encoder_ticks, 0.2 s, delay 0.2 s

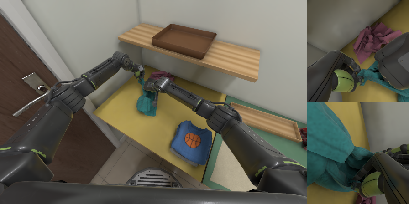R joints 57 7 -70 62 34 -42 -23, 640 31 34, 53 -22 -82, 34 94 -3, 0, tips 14 36 125, 17 50 125, 6 43 66, -9 40 59, -21 40 53. L joints 69 19 -67 53 65 -53 0, 677 114 92, -1 0 -100, -87 49 1, 0, tips 17 -46 123, 21 -61 125, 3 -51 127, -13 -50 122, -28 -51 110. Torso joints 384. Base. Head 2 52. Camera 99 4 605, 61 2 -79, 4 -100 0
2696,2132,1255,2756,2434,1566,1785,0,14,36,125,17,50,125,6,43,66,-9,40,59,-21,40,53,2834,2267,1282,2647,2789,1445,2053,0,17,-46,123,21,-61,125,3,-51,127,-13,-50,122,-28,-51,110,384,0,0,2048,2074,2642

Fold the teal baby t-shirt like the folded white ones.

2694,2136,1259,2769,2426,1554,1799,0,17,57,117,20,31,117,6,45,63,-10,43,56,-21,41,51,2834,2267,1282,2648,2788,1445,2053,0,17,-59,117,20,-54,122,4,-43,123,-13,-50,122,-28,-52,110,384,0,0,2048,2075,2643
